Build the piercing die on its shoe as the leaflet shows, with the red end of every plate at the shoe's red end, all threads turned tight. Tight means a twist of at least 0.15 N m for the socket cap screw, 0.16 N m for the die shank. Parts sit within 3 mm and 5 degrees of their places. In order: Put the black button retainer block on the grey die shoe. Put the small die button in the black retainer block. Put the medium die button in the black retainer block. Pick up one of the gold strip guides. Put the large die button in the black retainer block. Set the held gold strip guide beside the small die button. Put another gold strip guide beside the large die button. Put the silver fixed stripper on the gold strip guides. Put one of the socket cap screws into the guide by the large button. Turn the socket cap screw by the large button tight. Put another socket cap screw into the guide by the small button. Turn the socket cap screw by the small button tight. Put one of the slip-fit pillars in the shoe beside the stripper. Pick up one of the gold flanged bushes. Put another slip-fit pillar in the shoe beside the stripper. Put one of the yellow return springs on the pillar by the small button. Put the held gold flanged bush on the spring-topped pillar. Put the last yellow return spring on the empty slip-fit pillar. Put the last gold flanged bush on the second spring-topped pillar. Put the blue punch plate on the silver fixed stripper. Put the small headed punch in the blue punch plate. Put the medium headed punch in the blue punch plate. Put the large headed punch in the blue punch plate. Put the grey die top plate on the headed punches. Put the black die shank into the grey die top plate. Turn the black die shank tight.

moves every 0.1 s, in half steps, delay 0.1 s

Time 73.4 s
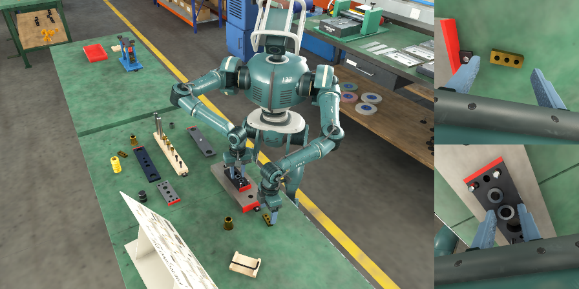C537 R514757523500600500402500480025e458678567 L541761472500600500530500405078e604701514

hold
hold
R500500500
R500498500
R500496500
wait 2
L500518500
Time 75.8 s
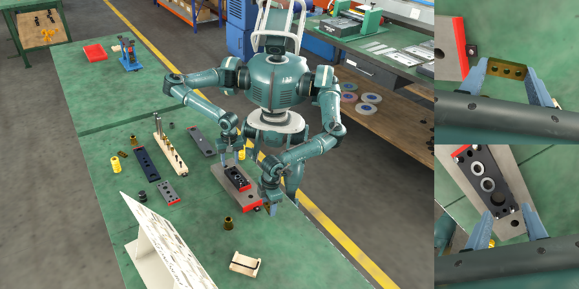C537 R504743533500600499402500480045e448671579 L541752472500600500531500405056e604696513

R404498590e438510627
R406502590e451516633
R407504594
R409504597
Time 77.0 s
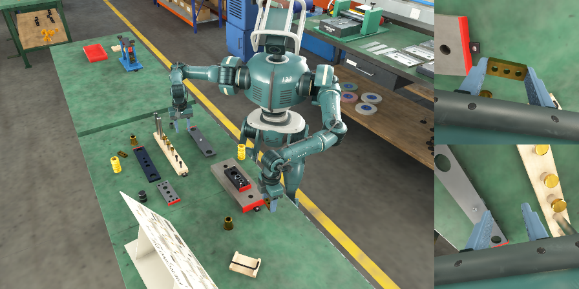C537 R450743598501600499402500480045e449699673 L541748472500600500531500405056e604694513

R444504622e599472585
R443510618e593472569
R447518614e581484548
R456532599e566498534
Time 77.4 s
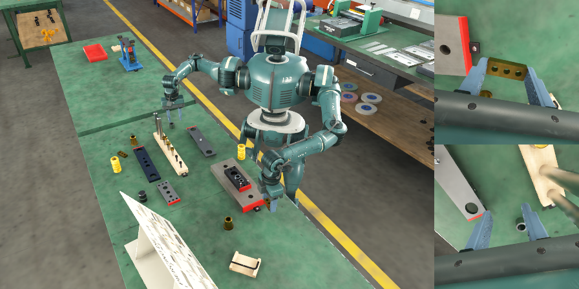C537 R438745625500600500402500480045e471695692 L541748472500600500531500405056e604694513

R465542578e546508520
R478548546e525510510
R490546521e509494505
R497526508e500488502
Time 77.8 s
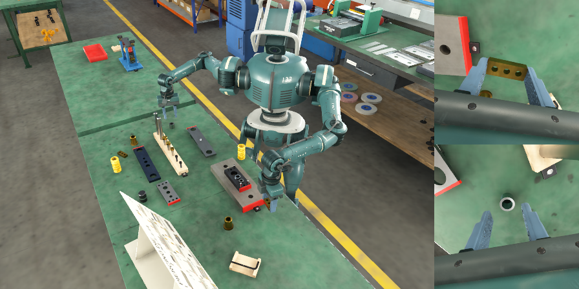C537 R431753642500600500402500480045e481696697 L541748472500600500531500405056e604694513

R498508502
hold
hold
R502514500e496484500
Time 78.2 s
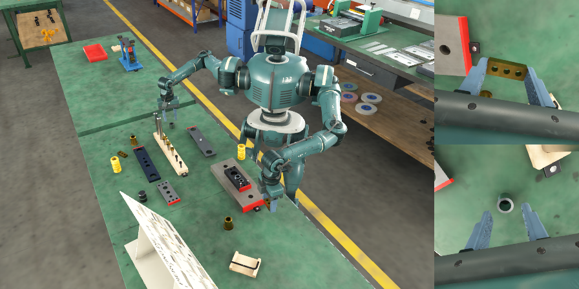C537 R430757643500600500402500480045e481695697 L541748472500600500531500405056e604694513

R504530500498500500500e494472501
R504536502e492470499
R502532500500500500460e488474497
R500518500500500500460e492488497
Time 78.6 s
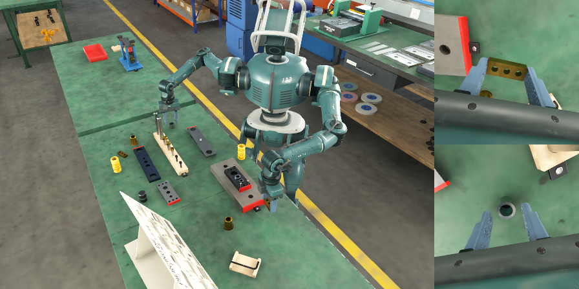C537 R431762643500600500402500480045e480690697 L541748472500600500531500405056e604694513

R500506500500500500460e498500498
R500500500500500500467e500500500
Re500496502
Le504496500
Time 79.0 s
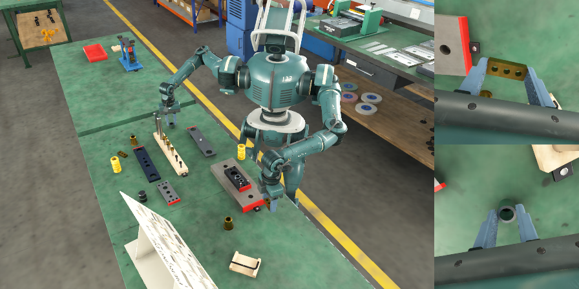C537 R431765643500600500402500480028e479689697 L541748472500600500531500405056e604694513

R500496500
R500478500e500480502
R502454496e504460502
R510432479
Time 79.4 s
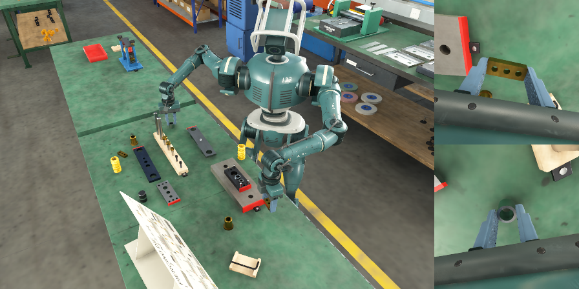C537 R431761643500600500402500480028e479684697 L541748472500600500531500405056e604693513

R518420458
R530428433
R539446410e449498475
R544466399e432508465 L500500500
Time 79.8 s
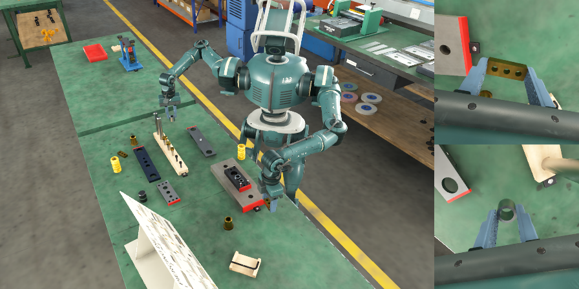C537 R435747634500600500402500480028e476679695 L541748472500600500531500405056e604693513

R544480401e425508455
R535490422
R523496447
R516498462
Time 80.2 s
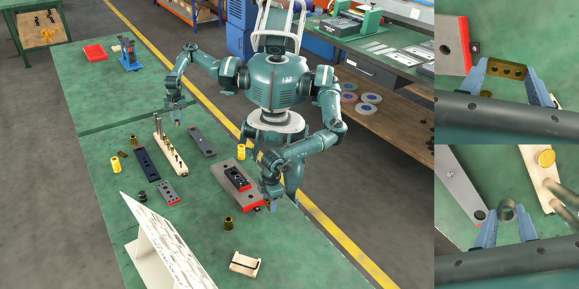C537 R443741614500600500402500480028e461681686 L541748472500600500531500405056e605693513

R518498460
R532498435
R547496407
R560496394
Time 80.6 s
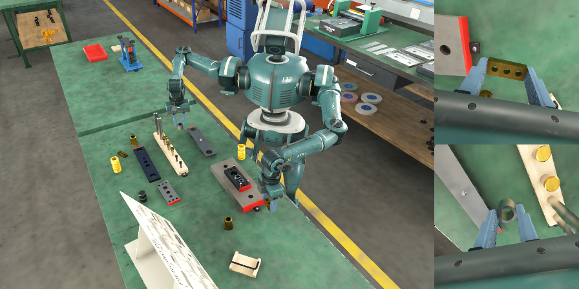C537 R449741603500600500402500480028e451681677 L541748472500600500531500405056e605693513

R568496391
R574496392
R578496394
R582496399e474516340
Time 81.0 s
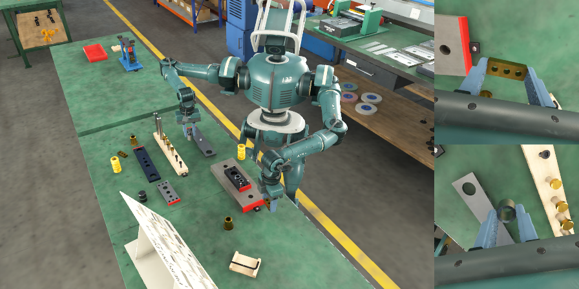C537 R463740579500600500402500480028e434685648 L541748472500600500531500405056e605693513

R589496401e492510340
R591494407e511502344 Le500498500
R596494410e527498351
R598496412
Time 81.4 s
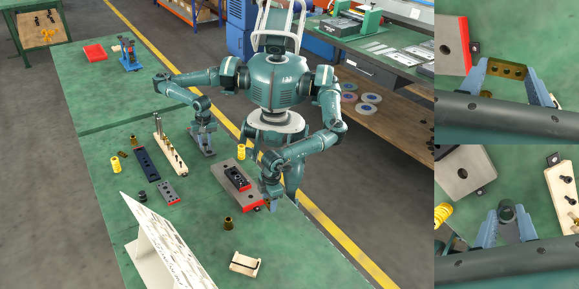C537 R482739557500600500402500480028e432688612 L541748472500600500531500405056e605693513

R598498414
R592506419
R579518428
R552530453
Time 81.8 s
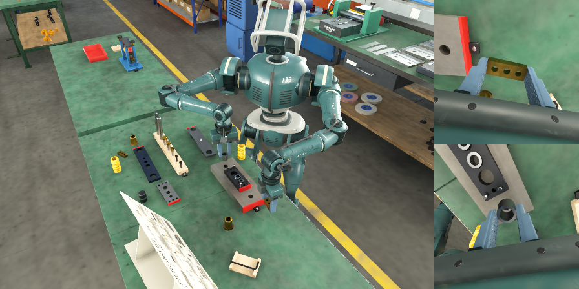C537 R503739537500600500402500480028e444689582 L541748472500600500531500405056e605693513

R528536475
R509524491
R500508498500500500500
hold
